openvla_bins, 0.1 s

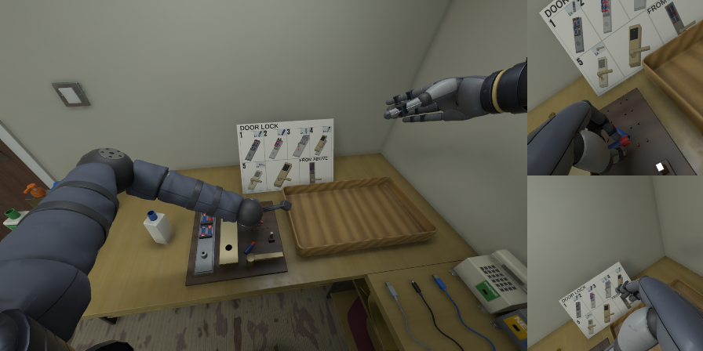R 259 -136 412, -78 16 61, 50 -43 75, 96, tips 15 -12 123, 21 106 124, 4 106 125, -13 107 122, -28 104 102. L -22 164 727, 10 73 68, 17 66 -73, 1, tips 15 -36 124, 16 -59 125, 7 -44 67, -9 -40 59, -21 -40 53. Camera 1472, 0 -75 -67

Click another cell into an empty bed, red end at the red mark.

128 128 128 128 128 128 255 128 128 128 128 128 128 128 128 128 128 128 128 128 128 128 116 128 126 128 147 145 0 128 128 128 128 128 128 128 128 128 128 128 128 128 128 128
